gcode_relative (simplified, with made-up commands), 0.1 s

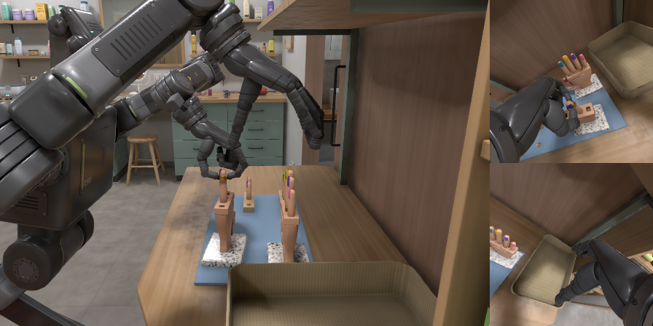R 531 -296 343, 1 -1 -100, 100 -1 1, 96, tips 15 -12 123, 21 106 124, 4 106 125, -13 107 122, -28 104 102. L 432 -72 194, 2 -17 -99, -100 -9 0, 9, tips 18 -30 107, 18 -63 108, 6 -45 65, -10 -42 57, -22 -41 52. Camera 513 -839 475, -4 95 -30, 100 4 -1

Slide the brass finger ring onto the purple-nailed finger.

T2 G91 G1 X0.2 Y-0.1 Z-3.9 A-2.6 B0.0 C0.0 S0.0
